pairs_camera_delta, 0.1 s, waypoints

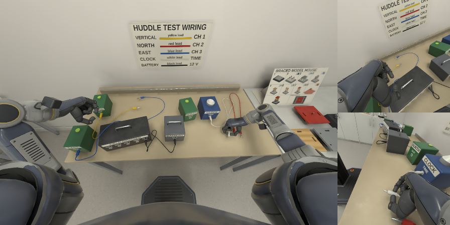R 382 143 726, -12 83 55, -94 -28 20, 1, tips 18 34 106, 19 56 108, 7 44 64, -10 41 58, -21 40 52. L -303 16 472, 35 54 77, 2 81 -58, 9, tips 18 -30 106, 18 -64 108, 6 -43 74, -10 -40 66, -22 -39 60. Base. Camera 701, 0 -58 -81

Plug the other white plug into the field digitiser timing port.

R: position x=+0 y=-4 z=-5 rotation rx=+0.0 ry=+0.3 rz=+0.6 grip=+1 thumb thumb_x=+0 thumb_y=+3 thumb_z=-2 index index_x=+1 index_y=-3 index_z=-2 middle middle_x=+0 middle_y=+0 middle_z=+0 ring ring_x=+0 ring_y=+0 ring_z=+0 little little_x=+0 little_y=+0 little_z=+1 | L: position x=-1 y=+0 z=+0 rotation rx=+0.1 ry=-0.3 rz=-0.3 grip=+1 index index_x=+0 index_y=+0 index_z=+0 middle middle_x=+0 middle_y=+0 middle_z=+0 ring ring_x=+0 ring_y=+0 ring_z=+0 little little_x=+0 little_y=+0 little_z=-1 | base forward=+0 left=+0 turn_left=+0.0
